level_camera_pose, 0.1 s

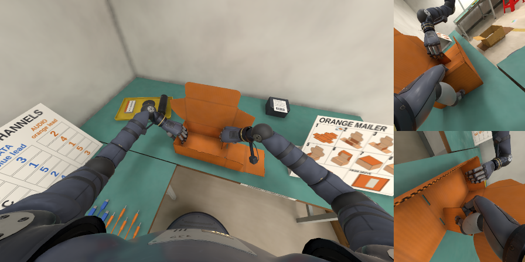R 161 569 389, 13 88 46, -99 6 16, 0, tips 19 50 118, 18 62 125, 4 55 123, -12 55 122, -28 57 109. L -96 601 406, 21 97 -6, -93 22 30, 10, tips 16 -39 122, 22 -64 125, 4 -64 125, -12 -65 121, -27 -79 109. Base. Head 5 52. Camera 632, 0 78 62, 100 0 0
R540642347513588546401506516000t500500500i500500500m500500500r500500500l500500500 L476650351521597494407522530010t500500500i500500500m500500500r500500500l500500500 B500500500 E500500

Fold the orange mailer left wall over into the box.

R540646347514589544401507516000t499517491i502481493m500495498 L476653352521598493407522530000t504476488i499518493m501510497r500502499l500501500
